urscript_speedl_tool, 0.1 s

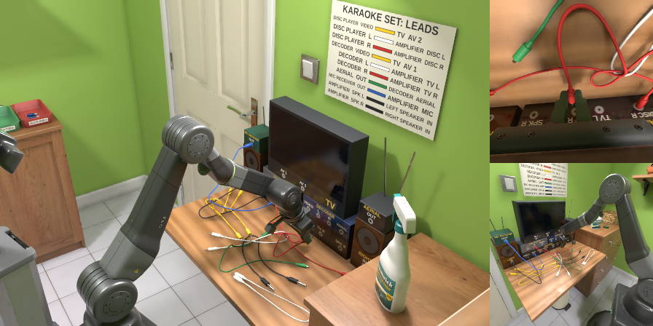R 190 978 1228, 36 90 23, -56 0 83, 11. Base. Camera 1822, 0 49 87, 100 1 0

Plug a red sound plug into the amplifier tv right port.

speedl(in_tool([-0.054, 0.003, 0.031, 0.00, 0.00, -0.08]), a=5)
rq_move(255)
set_base([0.000, 0.000, 0.00])
